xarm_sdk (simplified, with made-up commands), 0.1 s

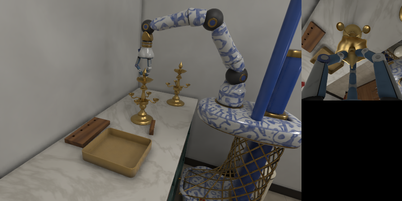R 563 123 316, 1 1 -100, -95 -31 -1, 24, tips 0 -20 146, 21 7 146, -13 12 145. Base. Camera 202 1038 555, 30 -87 -39, -93 -35 7
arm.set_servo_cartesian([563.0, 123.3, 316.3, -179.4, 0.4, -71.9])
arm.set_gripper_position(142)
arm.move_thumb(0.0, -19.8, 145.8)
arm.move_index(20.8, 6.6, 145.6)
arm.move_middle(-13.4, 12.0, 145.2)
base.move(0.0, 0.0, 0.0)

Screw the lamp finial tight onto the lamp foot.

arm.set_servo_cartesian([562.0, 123.4, 315.9, -179.5, 0.5, -72.3])
arm.set_gripper_position(54)
arm.move_thumb(1.0, -0.8, 135.8)
arm.move_index(-8.2, -3.4, 128.6)
arm.move_middle(5.6, -6.0, 130.2)
base.move(0.0, -0.1, 0.0)
